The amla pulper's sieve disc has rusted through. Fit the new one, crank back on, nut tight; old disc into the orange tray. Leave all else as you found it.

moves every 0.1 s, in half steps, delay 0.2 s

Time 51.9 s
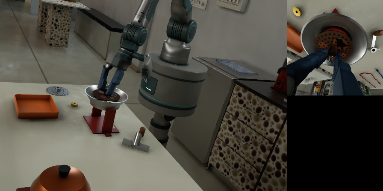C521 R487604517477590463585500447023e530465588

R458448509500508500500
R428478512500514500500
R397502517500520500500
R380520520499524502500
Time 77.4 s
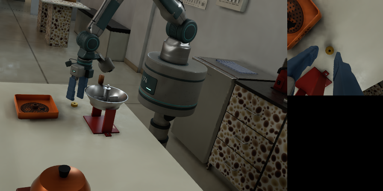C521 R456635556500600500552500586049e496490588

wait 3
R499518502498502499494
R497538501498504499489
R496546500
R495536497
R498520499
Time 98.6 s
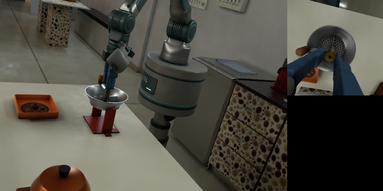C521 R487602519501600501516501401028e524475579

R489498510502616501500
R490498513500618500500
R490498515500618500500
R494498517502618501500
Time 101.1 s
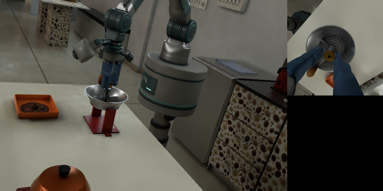C521 R485602518500600500466500406037e524475579

R519496507500382500500
R517496510498384499500
R514496513498384499500
R509498518500382500500
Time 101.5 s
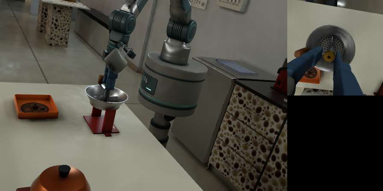C521 R489602518499600501550501414037e526474580

R508498520502382501500
R504496520500382500500
R501496521501382498500
R497496521500384500500
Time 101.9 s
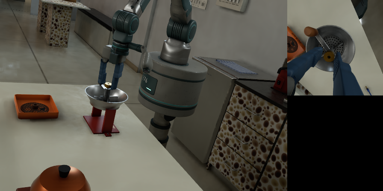C521 R491602521499600500599501483037e527472581

R493498519502384501500
R490498517502382501500
R487498514502382501500
R486498511500384500500
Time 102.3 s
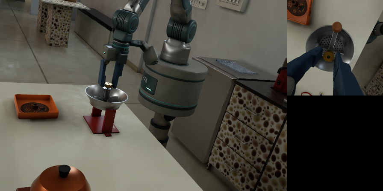C521 R489602525499600500577501564037e526471583

R485496508500384500500
R484498501499382502500
R486498498499390502500
R492498498501430503500
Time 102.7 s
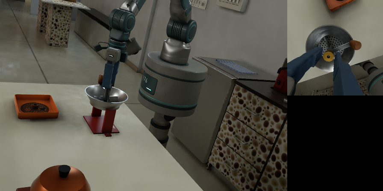C521 R486602527500600499500501600037e524471584

hold
hold
R501496503500502500500
hold
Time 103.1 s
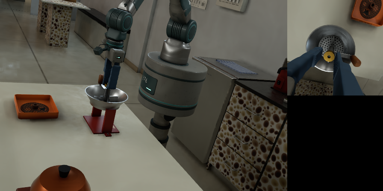C521 R485602526500600500459500591037e524472583

hold
R501498503500500500463
hold
hold
hold
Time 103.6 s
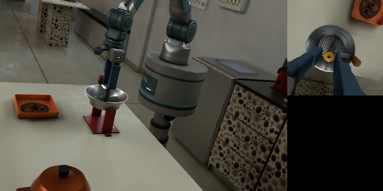C521 R485602526500600500459500591037e524472583

hold
hold
R499496506
hold
R501496507498508499500
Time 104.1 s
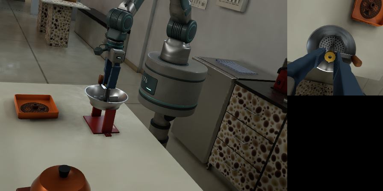C521 R485602525500600500459500591028e524472583

R506496507498548499500
R511496505498592499500
R514496504498614499500
R514496502498618499500
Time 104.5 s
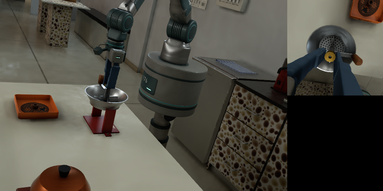C521 R486602526500600500482500598028e525471583

R513496500498618499500
R512496497498620499500
R510496494498620499500
R508496493498618499500
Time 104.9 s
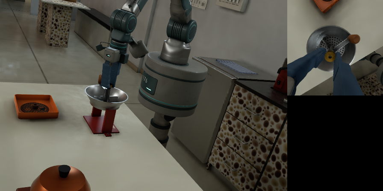C521 R488602525499600501563500578028e526471582

R504496491498618499500
R502496490498618499500
R498496490497620501500
R495496491497620501500
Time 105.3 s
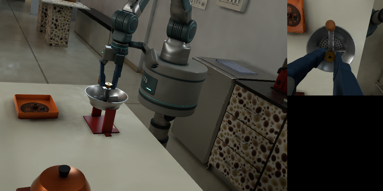C521 R490602522500600501600500501028e526473581

R493496492497618501500
R491496496499618502500
R488496497499620502500
R487496498499620502500
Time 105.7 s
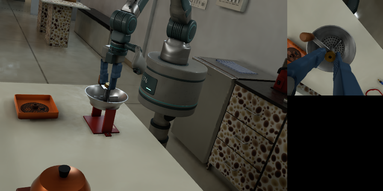C521 R488602519500600501566500425028e525474580

R488496503499618502500
R487496505500618500500
R487496509500618500500
R488496512502618501500
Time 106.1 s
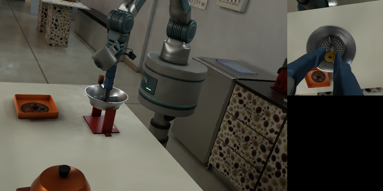C521 R485602519501600500484500401028e524475579

R491496514502618501500
R492496516502618501500
R497496516502616501500
R499496517502608501500
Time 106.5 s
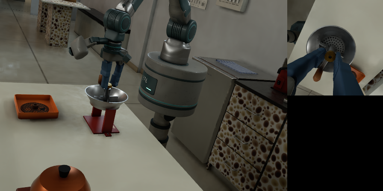C521 R483602520501600499414500450028e523474581

R501496512501568498500
R501496507501526498500
hold
hold
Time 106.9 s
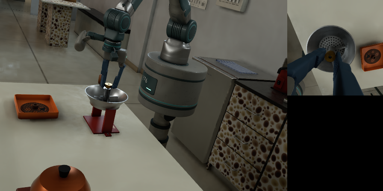C521 R483602522500600499401500510028e523474582

R503496504501500498510
R501496503501500498509
hold
hold
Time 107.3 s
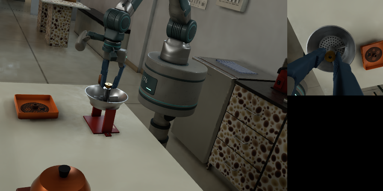C521 R483602523500600500401500511037e523474582

hold
hold
R501498503499492502500
R499498497499450502500
R498496490500408500500
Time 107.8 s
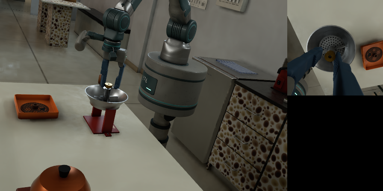C521 R483602523501600500401501510037e523474581

R501496485500386500500
R507496486500382500500
R513498491500382500500
R515498492497382501500
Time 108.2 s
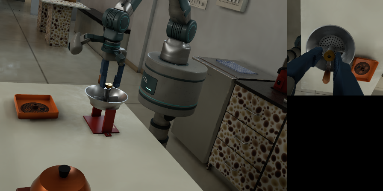C521 R482602520500600501416501446037e523475580

R515498496498382499500
R518496500498384499500
R519496502498384499500
R519496507500382500500
